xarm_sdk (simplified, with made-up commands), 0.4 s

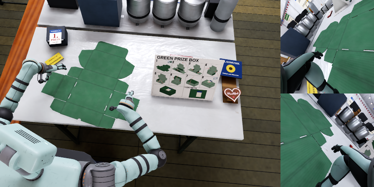R 501 -256 825, -7 0 -100, 100 -7 -7, 81, tips 12 -31 89, 18 110 90, 3 110 91. L 613 210 837, -6 4 -100, -77 63 7, 81, tips 13 31 89, 18 -110 90, 3 -111 91. Base. Camera 19 -377 2111, 40 4 -91, 15 -99 2
right.set_servo_cartesian([501.5, -255.9, 825.3, -176.0, 0.3, 86.3])
right.set_gripper_position(850)
right.move_thumb(12.4, -30.9, 89.0)
right.move_index(17.9, 109.9, 89.8)
right.move_middle(3.2, 110.5, 90.5)
left.set_servo_cartesian([613.3, 210.0, 837.3, 176.0, -0.2, -129.5])
left.set_gripper_position(850)
left.move_thumb(12.6, 31.3, 88.7)
left.move_index(17.9, -110.2, 89.7)
left.move_middle(3.3, -110.5, 91.0)
base.move(0.0, 0.0, 0.0)

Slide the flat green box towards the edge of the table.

right.set_servo_cartesian([530.0, -239.8, 775.7, -175.1, 0.0, 84.8])
right.move_thumb(12.3, -31.1, 88.9)
right.move_index(17.9, 109.9, 89.7)
right.move_middle(3.3, 110.2, 91.1)
left.set_servo_cartesian([635.8, 247.6, 776.0, 174.9, -0.2, -140.0])
left.move_thumb(12.6, 31.0, 88.3)
left.move_index(17.8, -110.0, 89.7)
left.move_middle(3.3, -110.2, 91.0)
base.move(0.0, -0.1, 0.0)
